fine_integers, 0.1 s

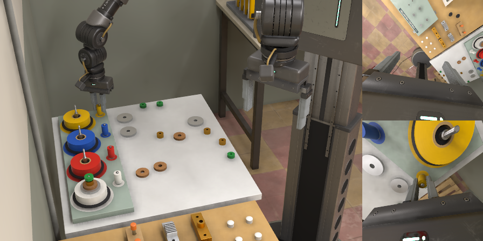R 321 -683 52, 0 0 -100, 35 -94 0, 20. L 603 142 468, 0 0 -100, 0 -100 0, 110. Base. Camera 1431 542 1041, -66 -51 -54, -60 80 -3
32053,-68274,5222,-30909,-5539,28,1985,60269,14228,46776,31412,3,5,11000,0,0,0

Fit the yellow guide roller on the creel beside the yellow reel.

32068,-68295,5193,-30911,-5538,32,3086,60295,14177,46764,31414,1,1,11000,-6,-1,-2
